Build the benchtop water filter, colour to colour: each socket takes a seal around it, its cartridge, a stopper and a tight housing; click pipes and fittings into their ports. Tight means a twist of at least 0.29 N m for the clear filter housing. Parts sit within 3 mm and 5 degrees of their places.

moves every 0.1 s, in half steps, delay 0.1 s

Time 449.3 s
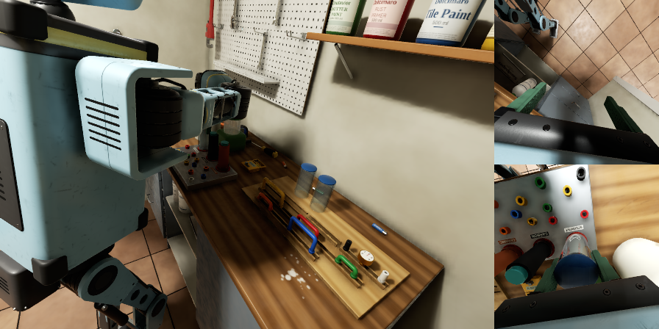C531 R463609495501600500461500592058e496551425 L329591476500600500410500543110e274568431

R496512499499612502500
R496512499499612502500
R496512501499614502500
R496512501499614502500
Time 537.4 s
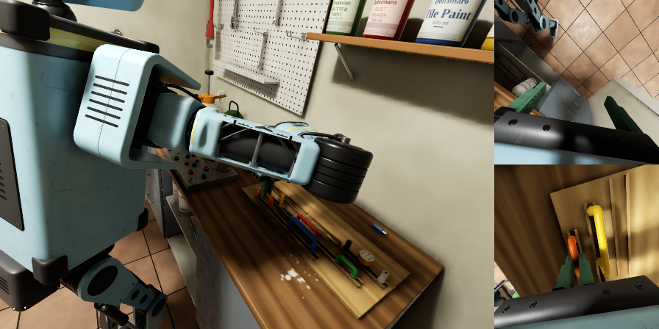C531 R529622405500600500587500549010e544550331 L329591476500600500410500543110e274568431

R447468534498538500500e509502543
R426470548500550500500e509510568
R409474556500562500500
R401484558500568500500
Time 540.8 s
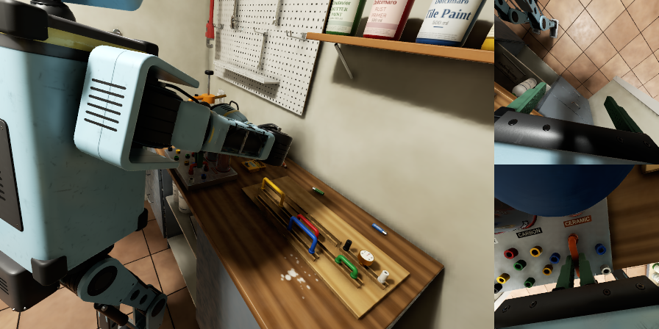C531 R466625443500600501555500416010e526572394 L328591476500600500410500543110e274568431

R500500502
R500500500
L500498502
hold
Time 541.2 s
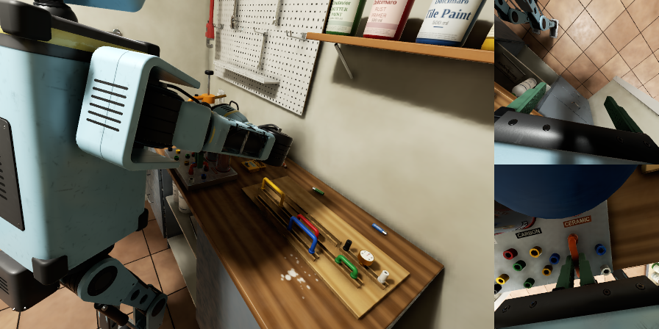C531 R466626443500600500555500416010e526572394 L329591476500600500410500543110e274568431

hold
hold
R500496498
R500494498
hold
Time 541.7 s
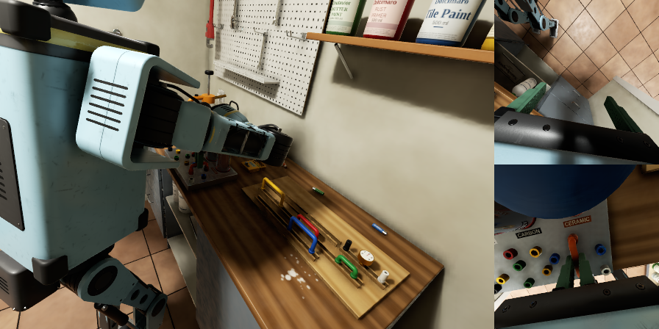C531 R466625443500600500555500416010e527572394 L329591477500600500410500543110e274568431

hold
R500500498
hold
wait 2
R500500500500500500500
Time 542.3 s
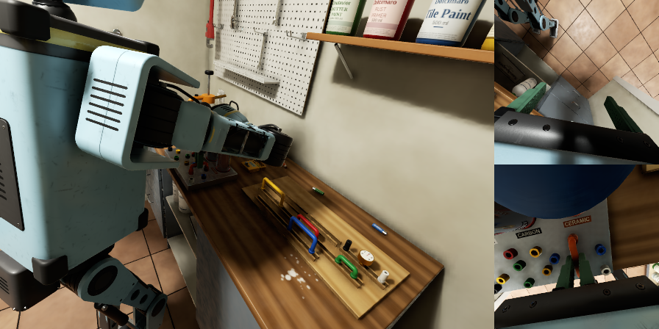C531 R466626443500600500555500416010e526572394 L329591476500600500410500543110e274568431

hold
hold
hold
R500500500500500500521
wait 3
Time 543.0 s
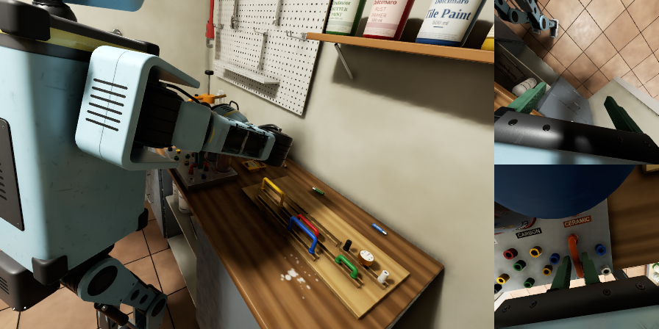C531 R466625443500600500555500416031e526572394 L329591476500600500410500543110e274568431

R500496500
R500478498
R500460498498500500500
R503454497
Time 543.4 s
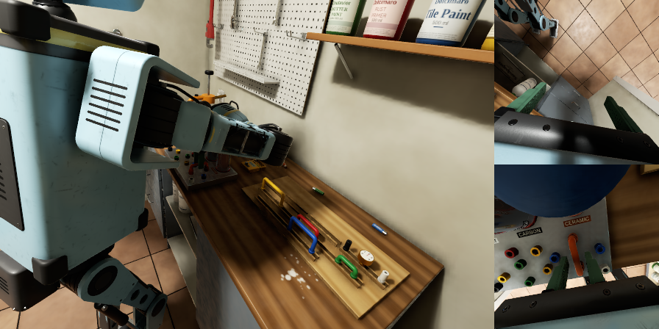C531 R466622443500600500555500416031e527570395 L329591476500600500410500543110e274568431

R509458494500496500500
R520470482500492500500
R536482470500486500500
R558492454500478500500
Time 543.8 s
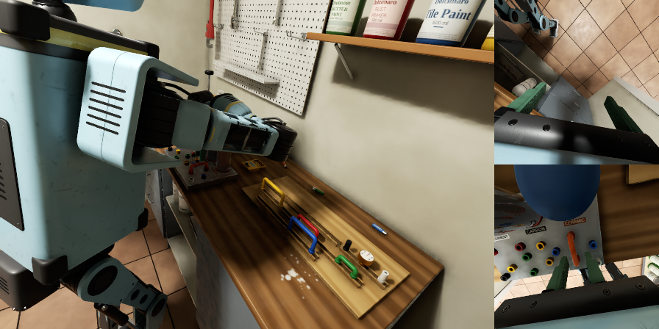C531 R469614440500600500558500419031e531566391 L329591476500600500410500543110e274568431

R577496439500472500493
R587498428500466500500
R592500425500464500500
R596500422498464499500
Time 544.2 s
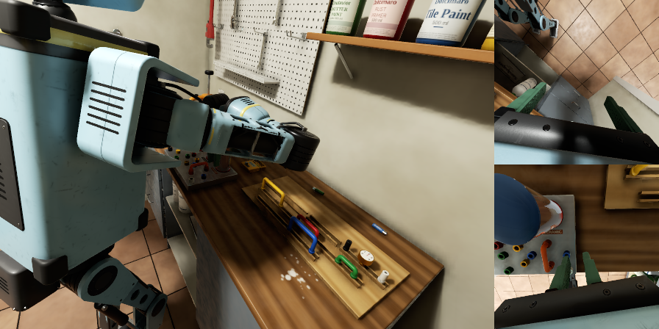C531 R487613426500600500575501434024e542561367 L329591476501600500410500543110e274568431

R594500422498464499500
R594500422500464500500
R594500422500464500500
R593498420500464498500
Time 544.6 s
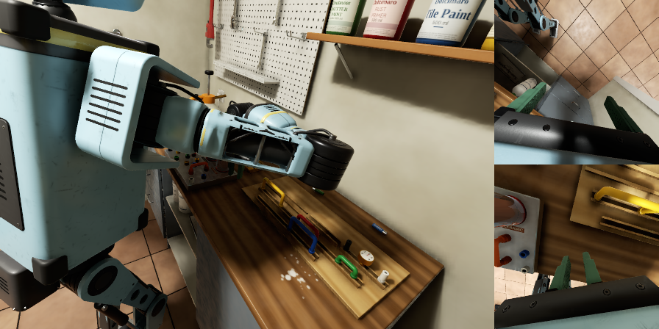C531 R508613409499600500590500457024e545552337 L329591476501600500410500543110e274568431

R593498420500464498500
R595498420498464500500
R593498418498464500500
R591500419500464500500e461460419
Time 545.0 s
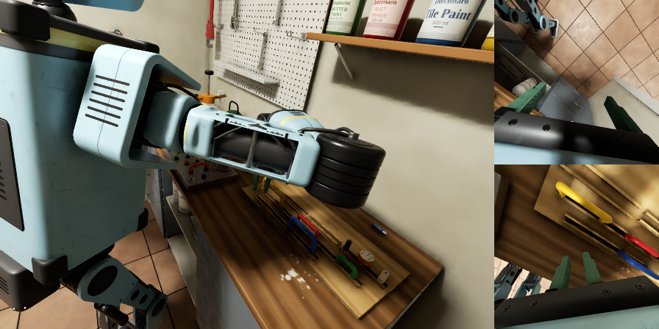C531 R529613391499600499599500483024e538540314 L329591476501600500410500543110e274568431

R591500419500464498500e459470430
R593498420500464498500
R592500417498462500500
R591496419500462500500
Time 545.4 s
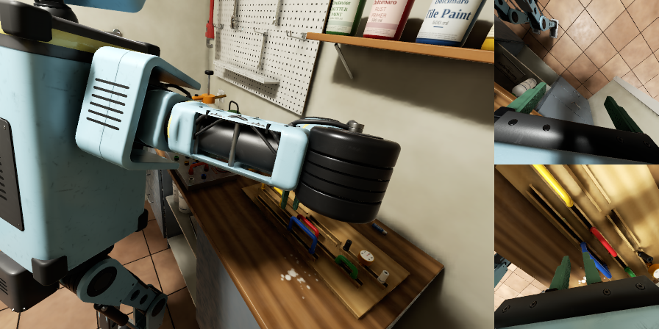C531 R549613373500600499600500510024e530533301 L329591476500600500410500543110e274569431

R589500419500462500500
R582504425500466498500e484494479
R575510431500468498500e493504487
R571520438500470500500e502508500
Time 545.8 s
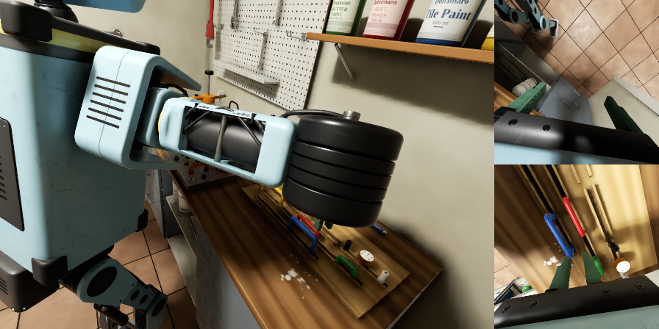C531 R568613356500600500593500536024e526532296 L329591476501600500410500543110e274568431

R562530445498474500500
R545526459500480498500
R528516474500488498500
R514508488
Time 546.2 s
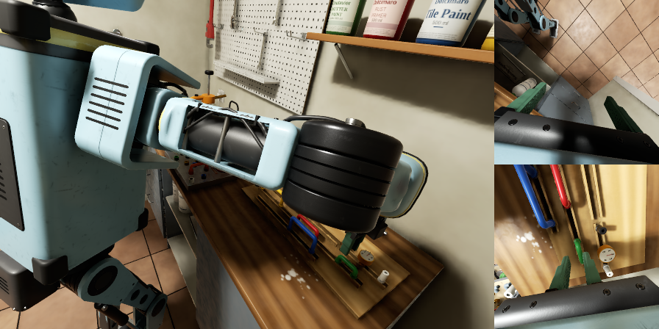C531 R580619345500600500586500552024e527533298 L329591476500600500410500543110e274568431

R503502497500498500500
hold
hold
R500508502
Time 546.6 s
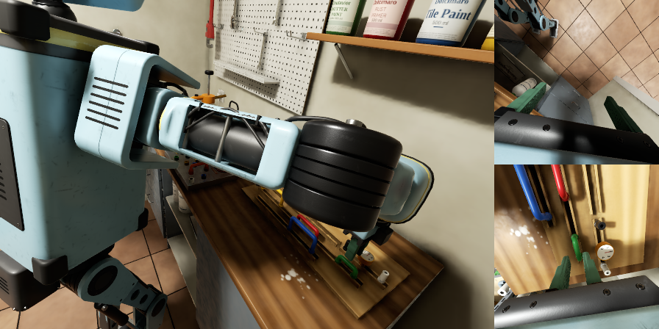C531 R581619344500600500585500553024e528533298 L329591476500600500410500543110e274568431

R500520502
R500536502
R500546502
R502538501
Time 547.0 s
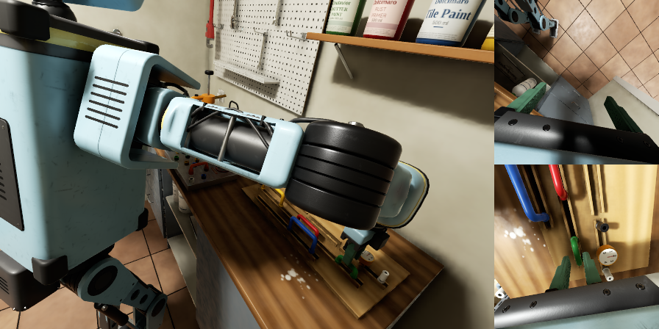C531 R581627345500600499585501553024e530535300 L329591476500600500410500543110e274568431

R502526501
R500512500
R498504500500500498476
hold
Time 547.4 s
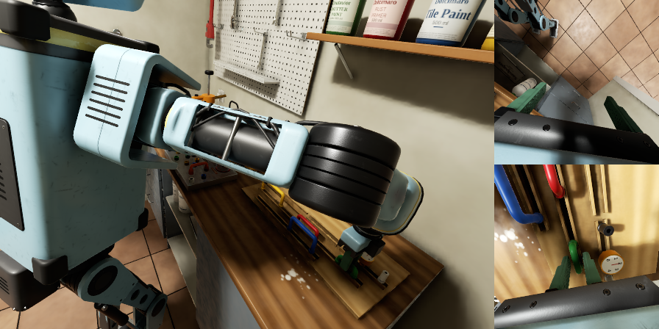C531 R582630345501600499585500553016e531535301 L329591476500600500410500543110e274568431

hold
hold
R500496500
R500482500
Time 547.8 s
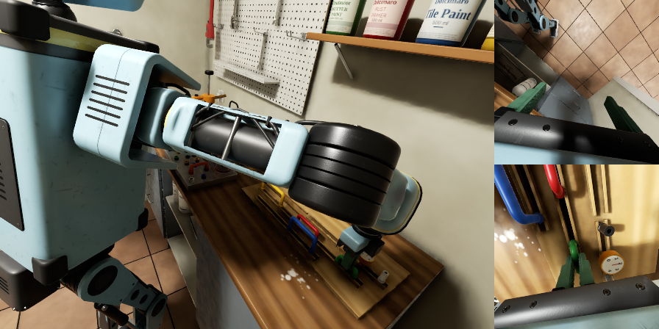C531 R582630345501600499585500553010e530535301 L329591476500600500410500543110e274568431

R498468500
R491456506500502500500
R481450515500506502500e485494481
R463444532500512500500
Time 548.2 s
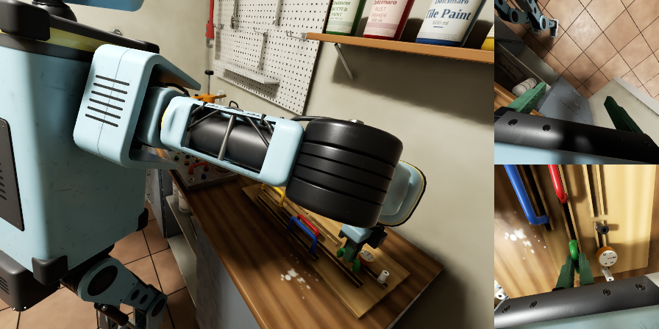C531 R579621346500600499586500551010e528533298 L329591476500600500410500543110e274568431

R444440549500518500500
R428446564500522502500
R417458573500526502500
R413476578500528500500e509506510
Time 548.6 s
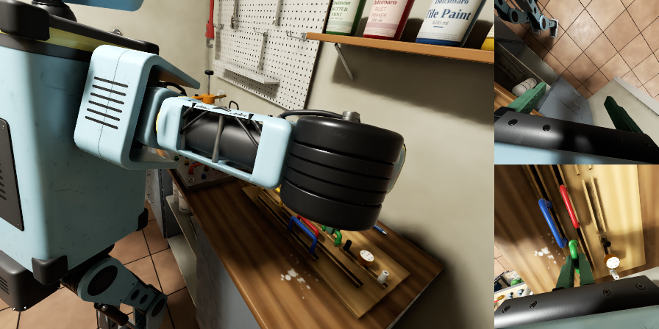C531 R562608362501600499594500534010e526530296 L329591476500600500410500543110e274568431

R409494581500530500500e520516522
R408502583500530502500e529520534
R408502583502532501500e534524543
R407506582500532502500
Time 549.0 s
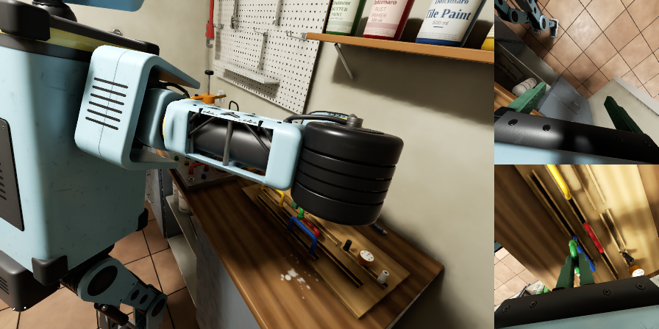C531 R544608378501600499599499514010e532535303 L329591476500600500410500543110e274568431

R409504581500530502500
R408504583500530500500
R408504583502532500500
R407504582502532501500
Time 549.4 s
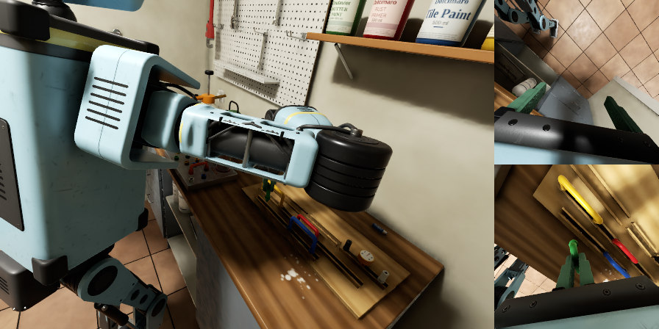C531 R524609396501600500600499491010e541544321 L329591476500600500410500543110e274568431

R407504582500530502500
R409504581500530500500e518548627
R410502583500532500500e506542635
R408502583500532500500e492540638
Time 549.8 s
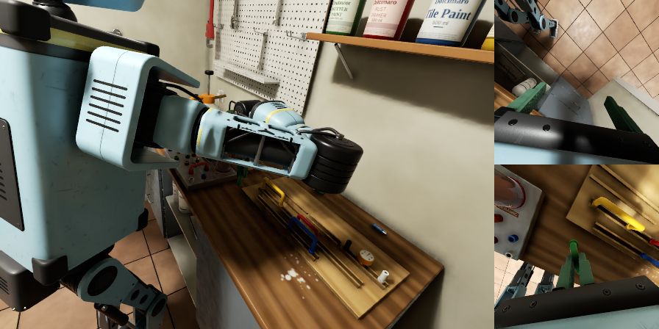C531 R503610414501600499595499468010e545555349 L329591476500600500410500543110e274568431

R407504582500530502500
R407504582500530502500
R407502582502530500500
R407504582502530500500
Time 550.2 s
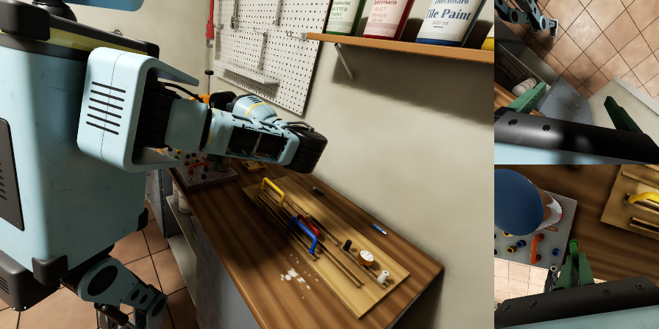C531 R482610432501600499585499447010e538563379 L329591476500600500410500543110e274568431

R407504582500530502500
R407508582500530502500
R407512582502530500500e421510596
R409518581502530500500
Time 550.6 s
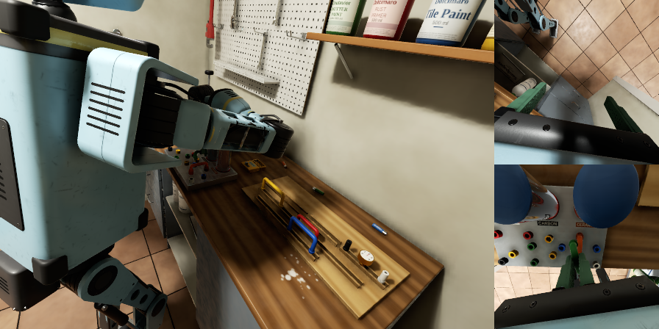C531 R462612450501600499571499429010e522567403 L329591476500600500410500543110e274568431

R413522578502528501500
R426524564500524502500
R443522552500520500500
R469524531
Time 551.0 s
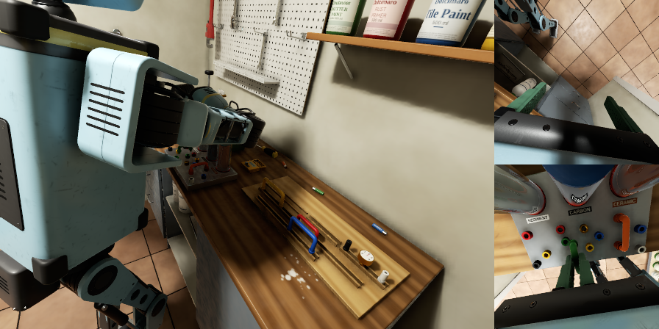C531 R444617466501600499555499417010e504569416 L329591476500600500410500543110e274568431

R488526511502504501500
R499516502
R502504500500500500500
R500500500
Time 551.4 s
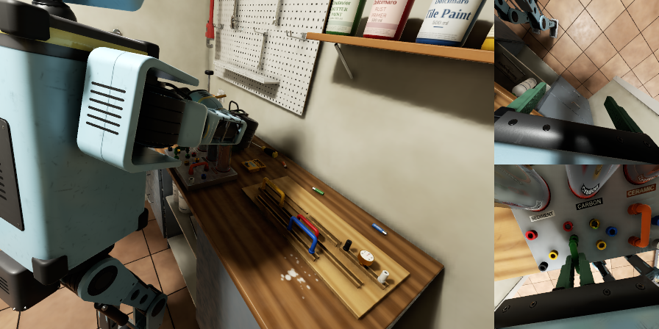C531 R444620466500600500554500416010e503571417 L329591476500600500410500543110e274568431

hold
R500500500
hold
R502502500
R502506500
R500510500
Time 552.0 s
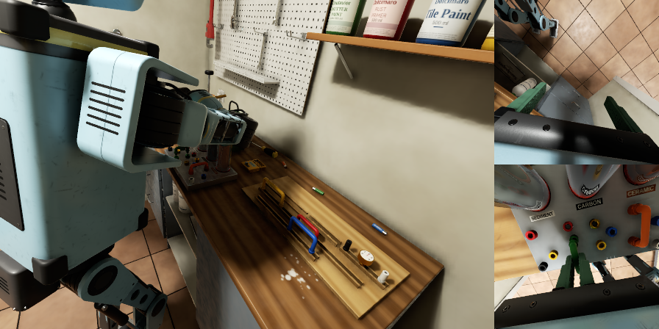C531 R444621466500600500554499416010e503571416 L329591476500600500410500543110e274568431

R500510500
R500510500
R500512500
R500512500
